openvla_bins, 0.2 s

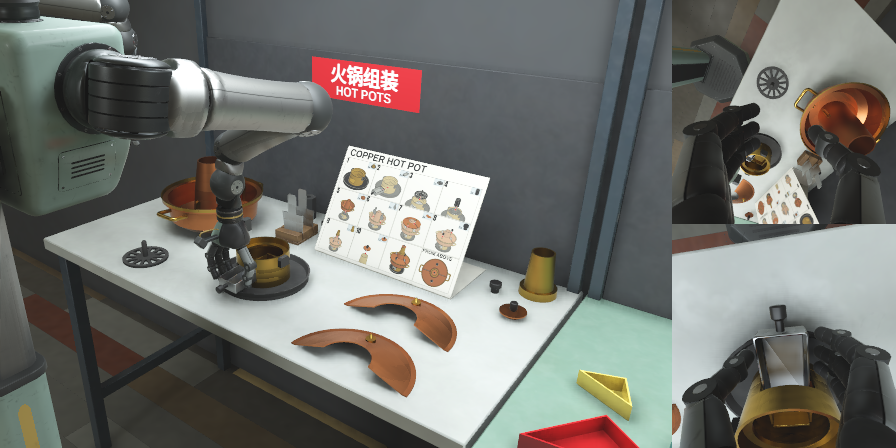R -241 122 1454, 0 91 42, -77 -27 58, 69, tips 0 -44 145, 23 43 147, 0 42 147, -23 43 147. L -509 -223 1546, 1 91 41, 15 -40 90, 56, tips 0 38 145, 23 -35 146, 0 -36 147, -23 -36 147. Base. Camera 748, 1 -92 -40

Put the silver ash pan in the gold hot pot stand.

118 133 118 128 128 128 141 128 128 128 128 128 128 128 128 128 128 128 128 128 128 128 128 128 128 113 128 128 128 128 128 128 128 128 128 128 128 128 128 128 128
